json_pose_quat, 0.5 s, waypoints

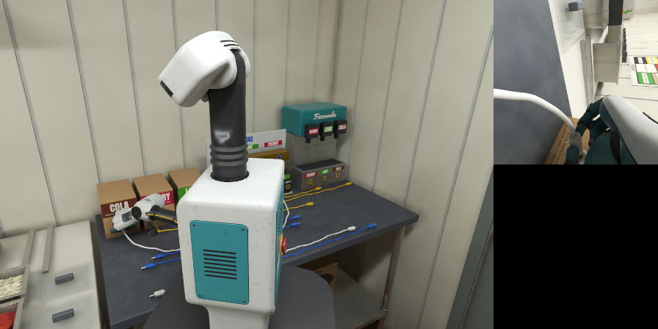R 585 -515 44, 47 -54 -70, 75 66 0, 4, tips 19 33 107, 19 59 108, 6 45 62, -10 43 56, -22 42 51. Base. Camera -130 497 753, 18 -92 -35, -98 -19 0
{"arm": {"position": [0.585, -0.515, 0.044], "rotation": [0.354, 0.379, 0.839, -0.163], "gripper": 0.004, "thumb": [0.019, 0.033, 0.107], "index": [0.019, 0.059, 0.108], "middle": [0.006, 0.045, 0.062], "ring": [-0.010, 0.043, 0.056], "little": [-0.022, 0.042, 0.051]}, "base": [0.000, 0.000, 0.000]}

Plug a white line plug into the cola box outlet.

{"arm": {"position": [0.591, -0.524, 0.046], "rotation": [0.353, 0.380, 0.839, -0.162], "gripper": 0.000, "thumb": [0.020, 0.040, 0.103], "index": [0.020, 0.051, 0.104], "middle": [0.006, 0.045, 0.063], "little": [-0.021, 0.041, 0.051]}}
